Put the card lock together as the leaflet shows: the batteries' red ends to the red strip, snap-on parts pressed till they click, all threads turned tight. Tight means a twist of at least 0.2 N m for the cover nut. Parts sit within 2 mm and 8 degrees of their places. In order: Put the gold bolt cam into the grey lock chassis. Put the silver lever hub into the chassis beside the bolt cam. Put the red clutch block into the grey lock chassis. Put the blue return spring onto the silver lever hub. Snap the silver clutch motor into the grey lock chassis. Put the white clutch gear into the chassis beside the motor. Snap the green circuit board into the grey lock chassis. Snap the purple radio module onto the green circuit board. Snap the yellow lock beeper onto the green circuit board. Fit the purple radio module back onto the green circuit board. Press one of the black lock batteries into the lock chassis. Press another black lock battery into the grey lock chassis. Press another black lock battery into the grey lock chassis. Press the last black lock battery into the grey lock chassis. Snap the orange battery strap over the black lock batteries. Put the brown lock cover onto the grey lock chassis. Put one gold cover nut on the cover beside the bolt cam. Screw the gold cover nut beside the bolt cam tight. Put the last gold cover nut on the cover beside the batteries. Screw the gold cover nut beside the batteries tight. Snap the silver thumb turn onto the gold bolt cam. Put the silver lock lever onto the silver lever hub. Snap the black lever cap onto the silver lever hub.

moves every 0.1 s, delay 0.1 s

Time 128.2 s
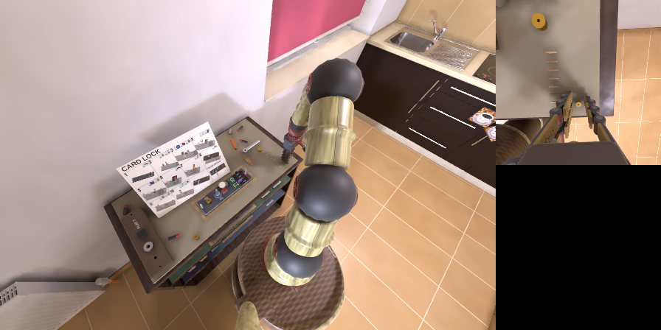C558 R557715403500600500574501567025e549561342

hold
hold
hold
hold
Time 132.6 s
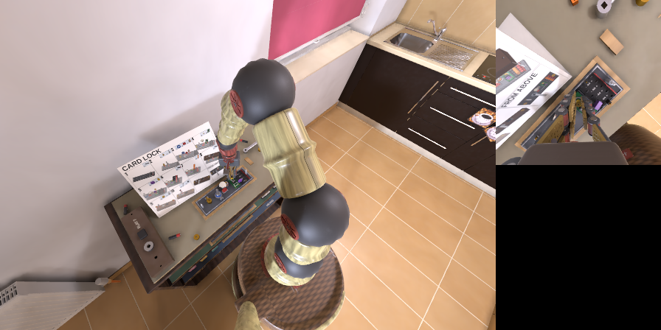C558 R482708370500600500600500496010e510550322

R501505500
R501504500
hold
hold
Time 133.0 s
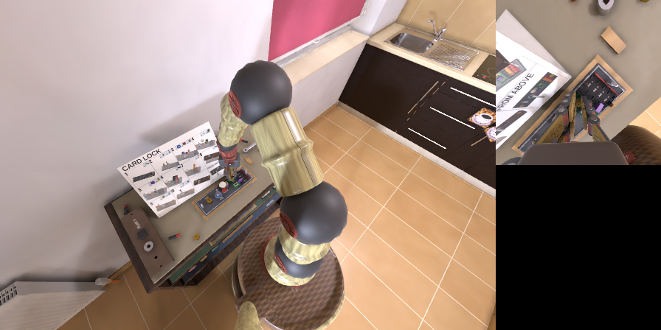C558 R482711370500600500600500496010e509552323

R501505499
R501509499
R501511499
R501513500
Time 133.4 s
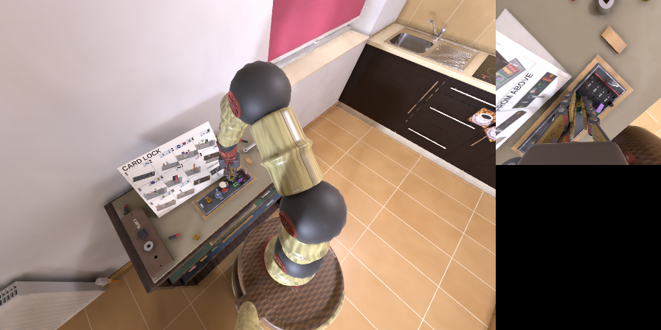C558 R481711371500600500600500496010e509552324

R501514500
hold
hold
hold
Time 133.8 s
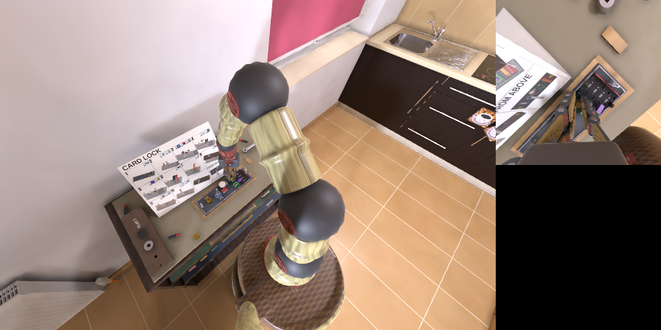C558 R481712372500600499600500496011e507553326

R501513499
R501514499
hold
hold
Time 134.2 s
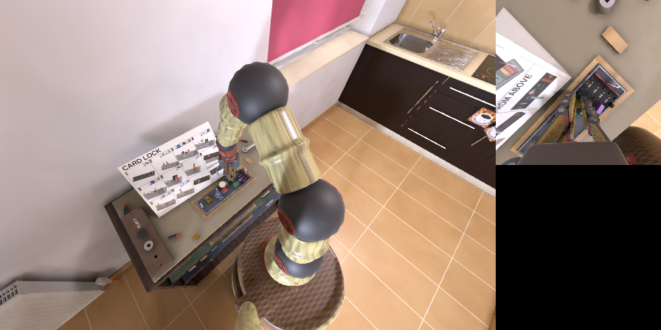C558 R481712372500600500600500496010e507553327

R501508499
R501503499
R501501500
R501499500
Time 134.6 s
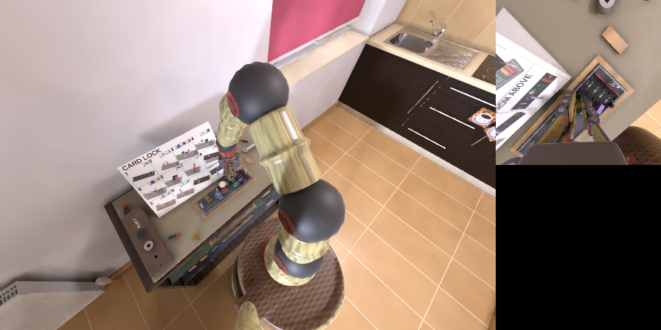C558 R481712371500600500600500496010e508553325

R501498500
R501497500
hold
hold
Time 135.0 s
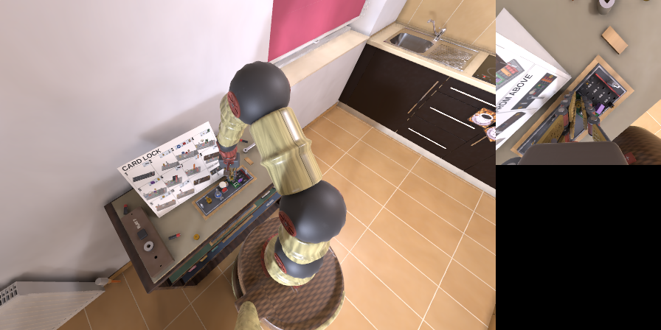C558 R481711371500600500600500496010e509552324

hold
R501496500
R501494500
R501492499
R501493499
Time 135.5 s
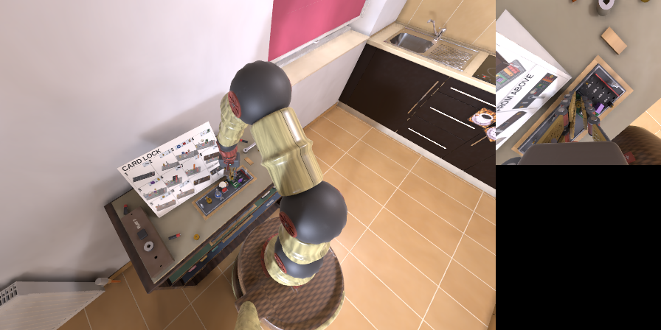C558 R482710371500600500600500496010e509552323

R501495499
hold
hold
hold
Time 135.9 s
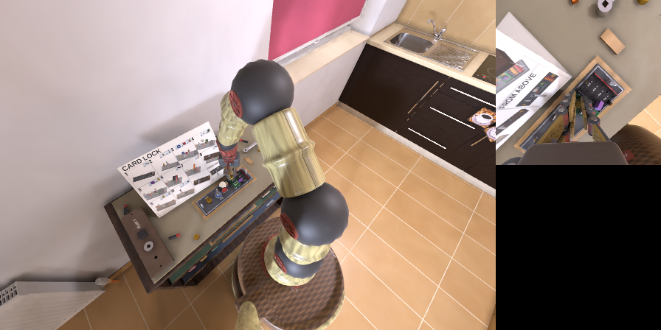C558 R481709371500600500600500496010e510551322

hold
hold
R502499499
R502499498
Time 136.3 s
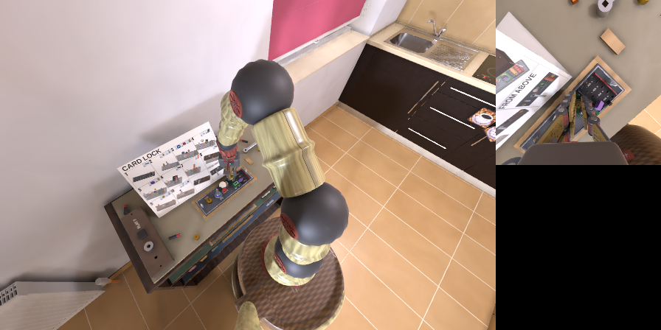C558 R482709370500600500600500496010e510551322

hold
R501499498
hold
hold
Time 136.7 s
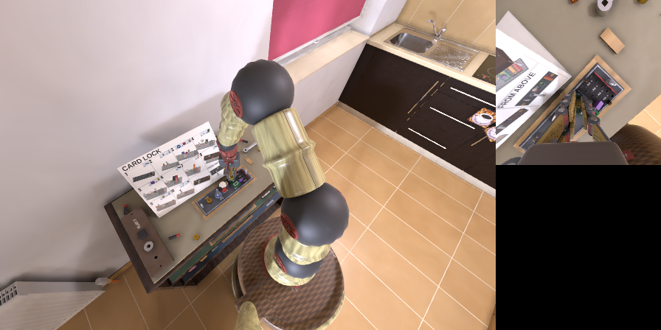C558 R482709370500600500600500496010e510551322

hold
R501499500
hold
R501500500
R501501500
R501503499
R501504499
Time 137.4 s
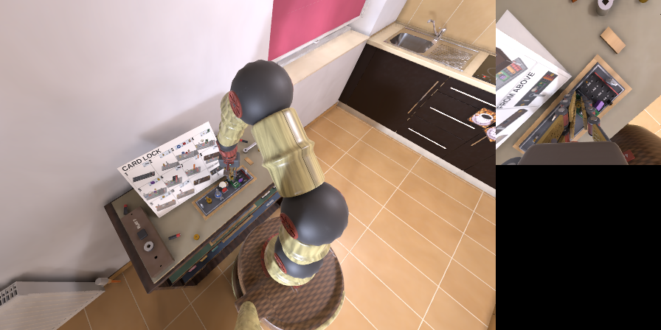C558 R482710370500600500600500496010e509551322

hold
R501501499
hold
hold
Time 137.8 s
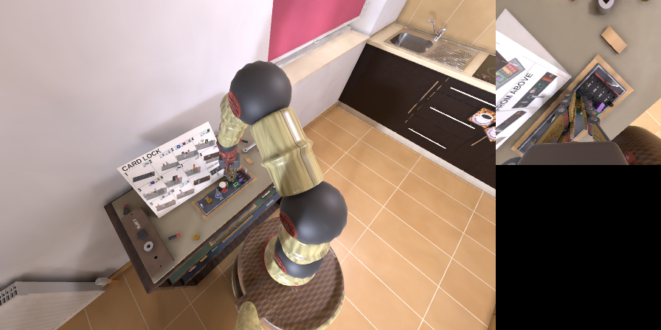C558 R481711370500600500600500496010e509552323

hold
hold
R501503498
R501508498
R501510498
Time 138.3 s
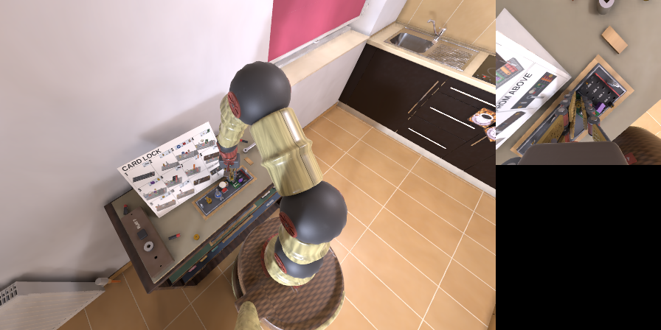C558 R481712370500600500600500496010e509552323

R501513498
R501514498
hold
hold
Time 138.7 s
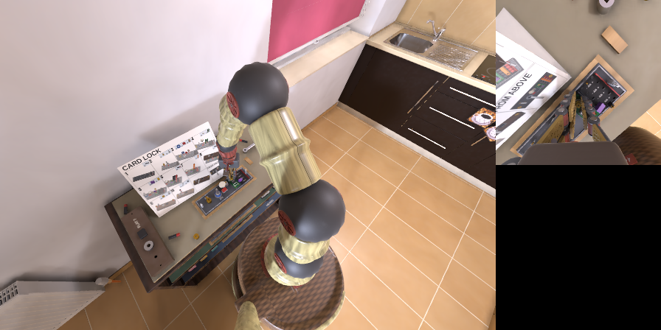C558 R481712372500600500600500496010e507553326

R501516498
R501517498
hold
R501518498
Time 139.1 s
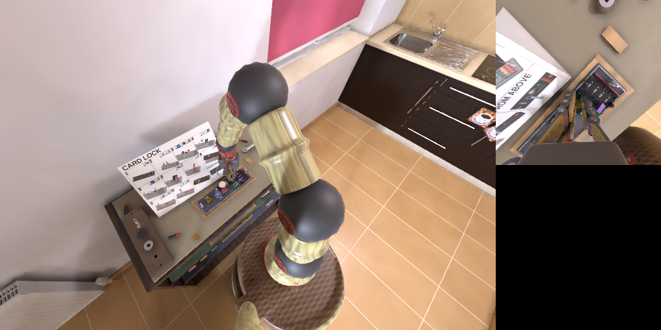C558 R480712372500600500600500496010e507553327

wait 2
R501510499
R501504499
R501501499
R501500499
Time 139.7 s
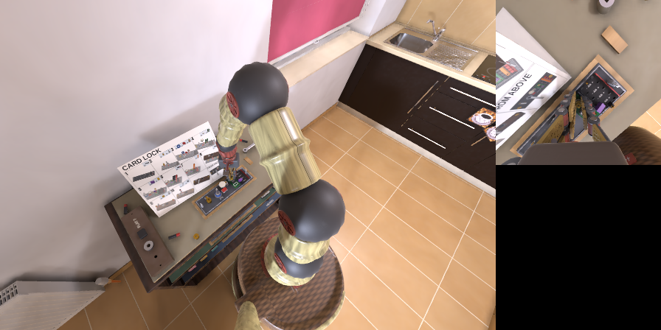C558 R481712372500600500600500496010e507553326

R501499499
R501498499
hold
R501498499
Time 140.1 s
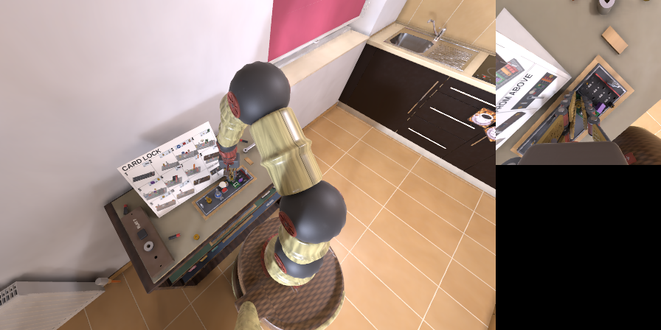C558 R481711370500600500600500496010e509552324

hold
hold
R501498499500500500510
R501498499500500500508
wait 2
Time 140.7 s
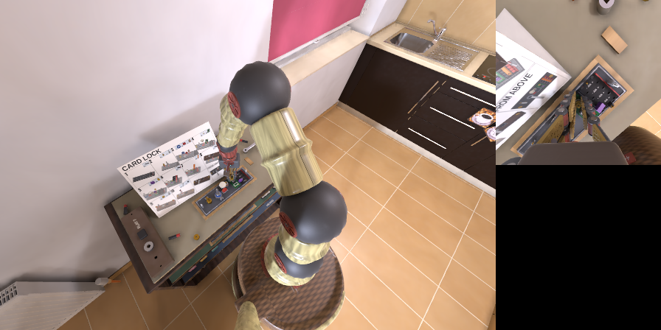C558 R482711370500600500600500496012e509552323

hold
hold
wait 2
R502491500499499501513
R503484499499497501500
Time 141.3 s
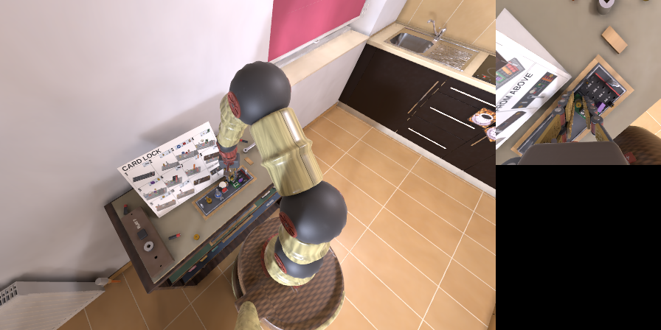C558 R482711370500600500600500496019e509552323

R505482499498491503500
R508487498496485505500
R511491499495482507500
R512492500495481508500
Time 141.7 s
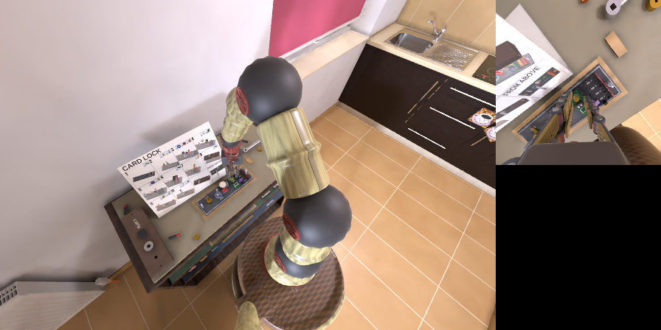C558 R483705370495600496599505510028e513549322

R513493499496481508500
R513494499497481508500
R513496498497481508500
R513497499497481508500
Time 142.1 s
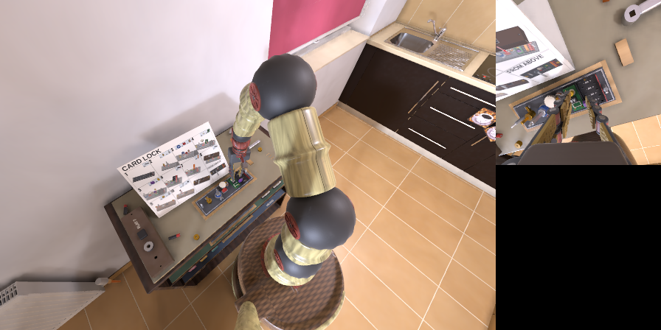C558 R488703370486598488592517535032e518549322

R513498498498482508500
R513500498498482509500
R510503498499483509500
R507507499499484509500
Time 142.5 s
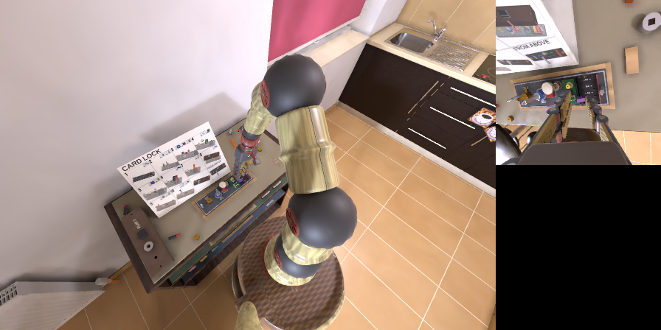C558 R493703370479596480577529556032e523550325

R503505499500490505500
R501501500500496502500
hold
hold
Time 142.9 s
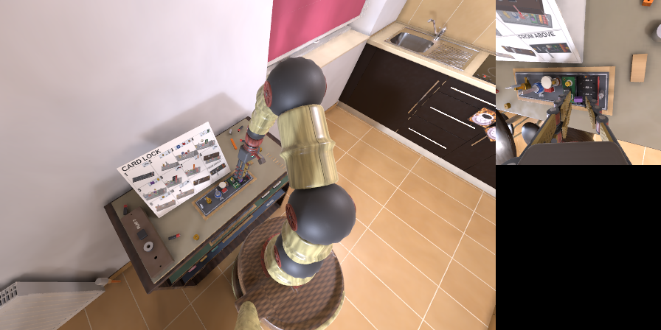C558 R494705369475594477568534565032e525553328

hold
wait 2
R500499498
hold
hold
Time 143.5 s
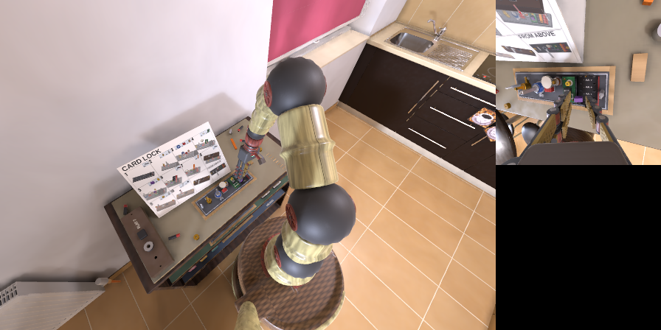C558 R494705369475594477568534565032e525553328

hold
R499502498502500499500
R498505497503499498500
R498507496503499498500
R498507497
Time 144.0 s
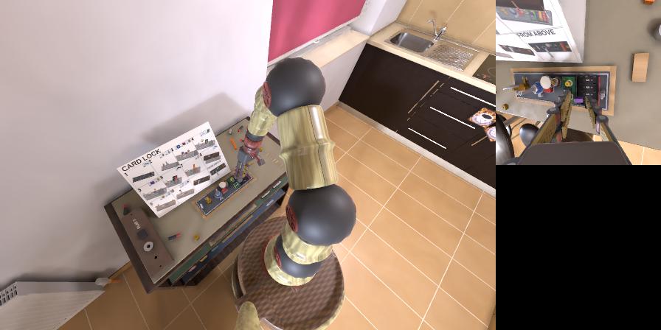C558 R493707369477595478568532566032e524553328

R499506498
R499504499
R500501499
hold
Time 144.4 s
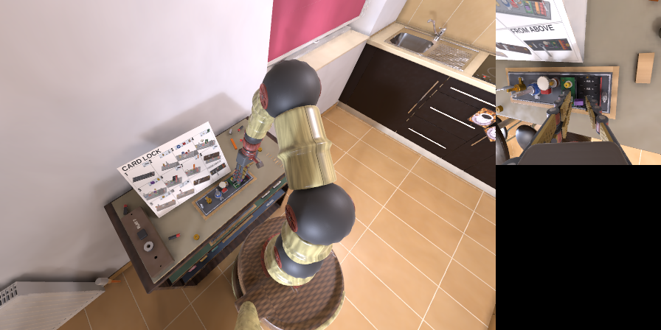C558 R493710368478595480568530566032e523554329

hold
hold
R500499500500500500479
hold
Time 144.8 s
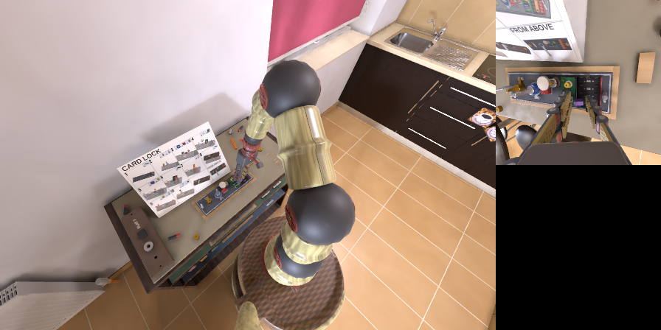C558 R493710368478595480568530566032e523554329

hold
R501498499
hold
hold
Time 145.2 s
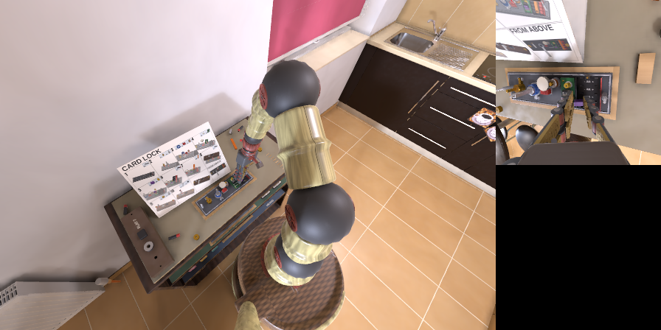C558 R493710368478595480568530566020e523554329

hold
hold
hold
hold
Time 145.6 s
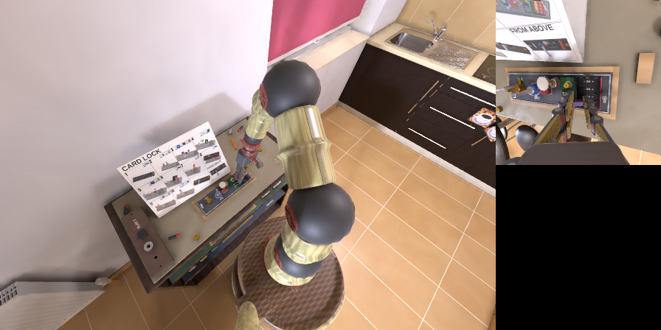C558 R493710368478595480568530566019e523554329

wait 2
R498493496502501497500
R494489494505501494500
R489489490509501489500
R487495487511502486500
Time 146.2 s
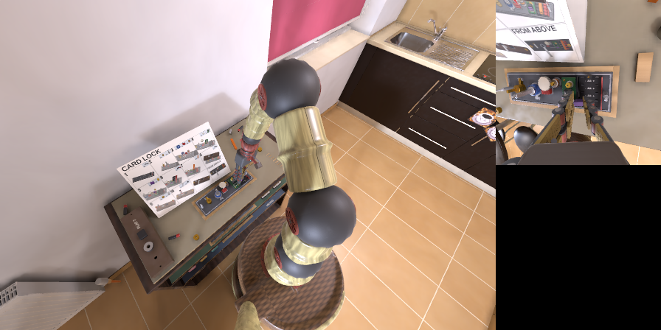C558 R492709367480596481570528566019e521552325

R486499488511502487500
R489501492508501490500
R494500495504501494500
R498500498
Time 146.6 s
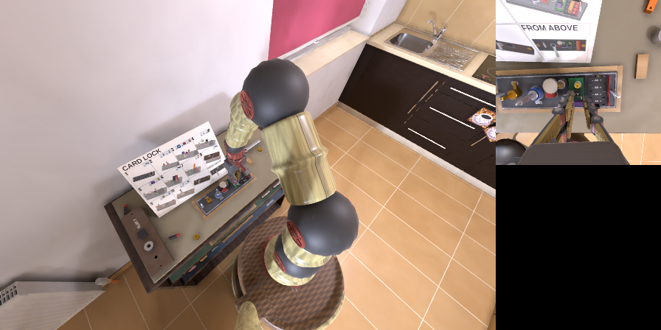C558 R487707364496600496574505567019e514548318

Re493495509
R502499499500500501500
hold
R501498499
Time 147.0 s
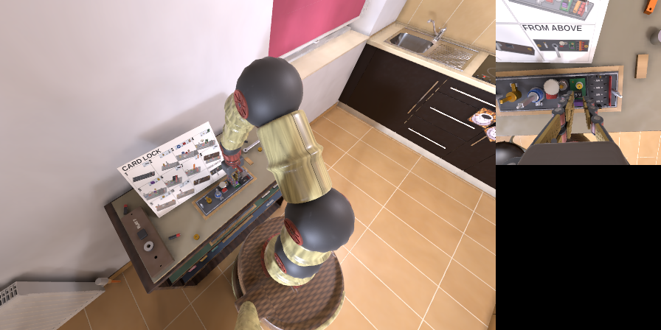C558 R486708363500600498574501567019e512547318

hold
R501498500
hold
hold
R502498500
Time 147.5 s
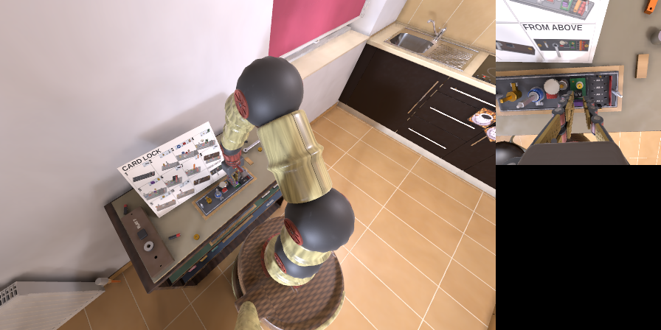C558 R486707363500600498574502567019e512547318

hold
hold
hold
R501501500
R501503500
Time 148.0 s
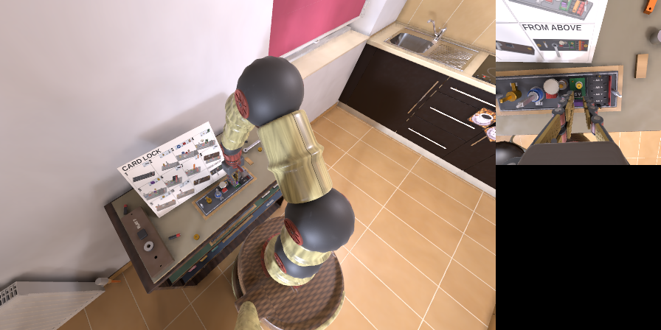C558 R486707363499600498574502567019e512547318

R501503500
R501501500
hold
R501499499
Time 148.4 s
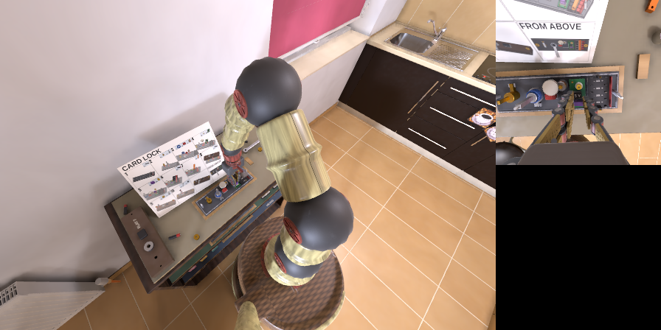C558 R486709363500600498574502567019e512548319

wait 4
R501499500
R501500500
R501501499
R501503499
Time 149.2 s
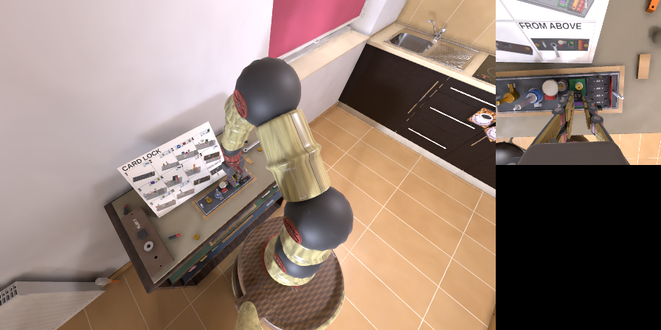C558 R486709363500600498574502567019e512548319

R501504499
hold
hold
hold
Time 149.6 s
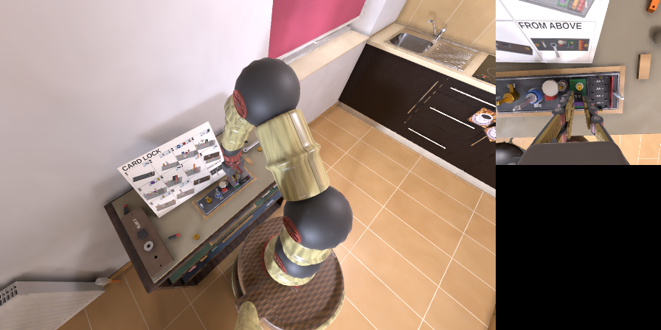C558 R485709363499600498574502567019e511549320

R501500499
R502496499
R502496499
hold
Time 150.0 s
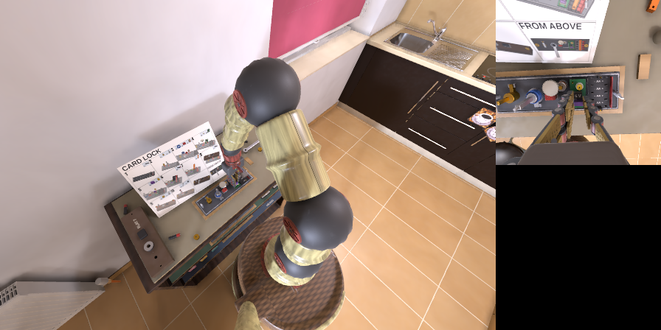C558 R486709363500600498574502567019e512548319

R501499499
R501501499
R501504500
R501505500
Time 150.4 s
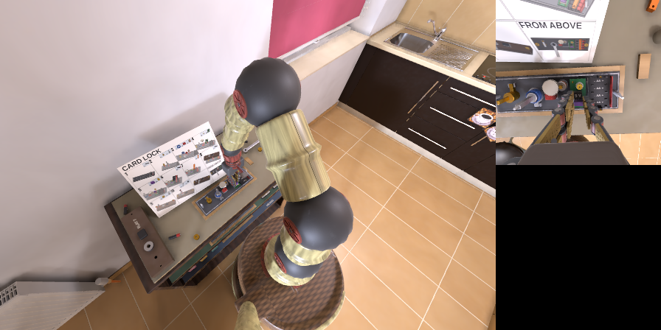C558 R486709363500600498574502567019e512548319

hold
hold
R501501499501501500510
R501501499501501500508
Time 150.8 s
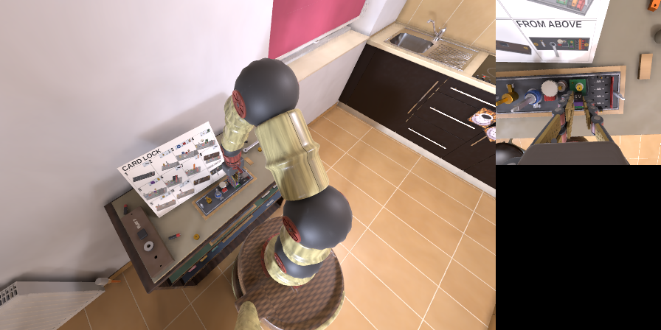C558 R486710363500600498574502567019e511549320

R501501499500500500500
hold
hold
hold
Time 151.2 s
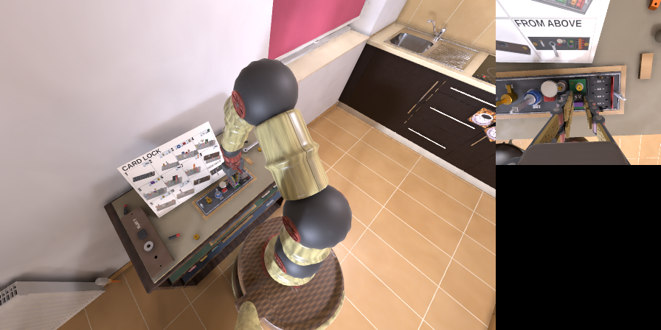C558 R486711363500600498575501567026e511549320

R502497499
R502494499
R502491500
R501491500
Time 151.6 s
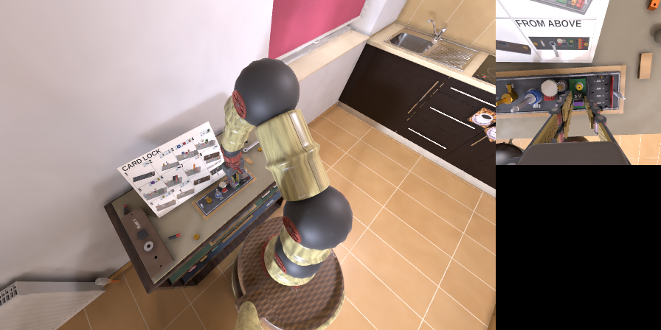C558 R486710363500600498575501567027e511549320

R501493500
hold
hold
hold
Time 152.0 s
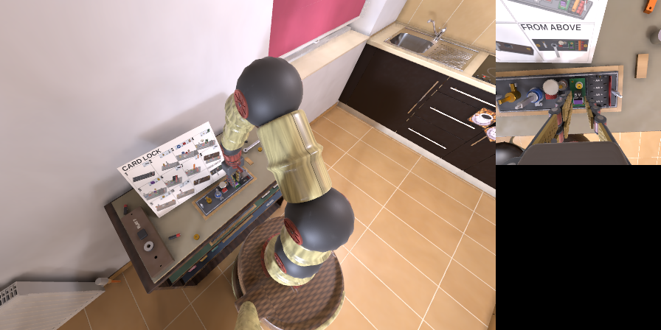C558 R486708363500600498575501567027e512548319

R501498499500500500480
hold
hold
R501499500
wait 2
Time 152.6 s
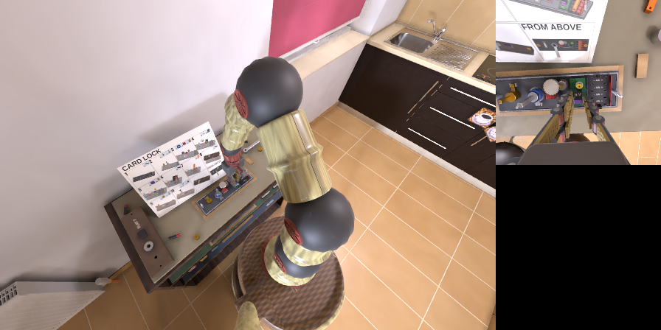C558 R486708363500600498575501567023e512548318

hold
hold
R501500499
R501504499
